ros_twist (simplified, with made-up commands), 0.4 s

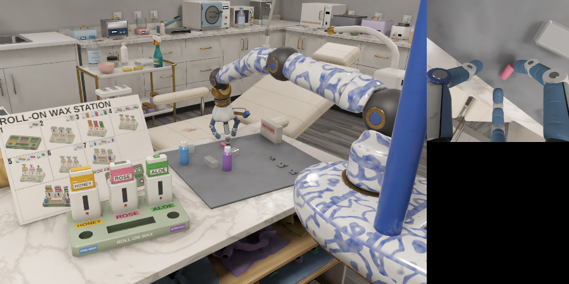R 726 -75 47, 10 -22 -97, 2 98 -22, 51, tips 0 -33 147, 29 17 147, -29 17 146. Base. Camera -358 797 622, 74 -55 -39, -59 -80 1

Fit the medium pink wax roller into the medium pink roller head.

twist: {linear: {x: -0.002, y: 0.001, z: -0.045}, angular: {x: 0.00, y: 0.00, z: 0.00}}
gripper: {position: 0.051}
thumb: {thumb_x: 0.000, thumb_y: 0.000, thumb_z: 0.000}
index: {index_x: 0.000, index_y: 0.000, index_z: 0.000}
middle: {middle_x: 0.000, middle_y: 0.000, middle_z: 0.000}
cmd_vel: {linear: {x: 0.000, y: 0.000}, angular: {z: 0.000}}
